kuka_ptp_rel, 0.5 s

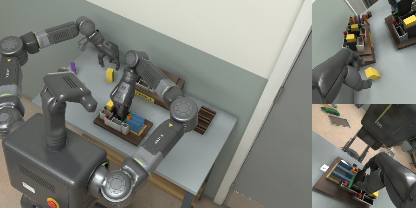R joints 111 13 -94 81 136 -104 -108, 404 -19 109, 0 0 -100, -100 0 0, 22, tips 14 20 124, 14 70 125, 7 45 62, -10 43 56, -22 41 51. L joints 106 43 -92 77 119 -66 -44, 587 181 94, 0 0 -100, -29 96 0, 32, tips 14 -14 124, 15 -79 126, 6 -43 74, -10 -40 66, -21 -39 60. Torso joints 185. Base. Camera -345 -509 1277, 57 27 -78, 50 -86 7

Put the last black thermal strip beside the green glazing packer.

R: PTP_REL {A1 -1.80, A2 -0.01, A3 -0.71, A4 0.50, A5 -1.71, A6 1.29, A7 0.18}
R: GRIP(6.9)
L: PTP_REL {A1 -0.01, A2 -0.06, A3 0.01, A4 -0.10, A5 0.01, A6 -0.03, A7 -0.04}
L: GRIP(32.6)
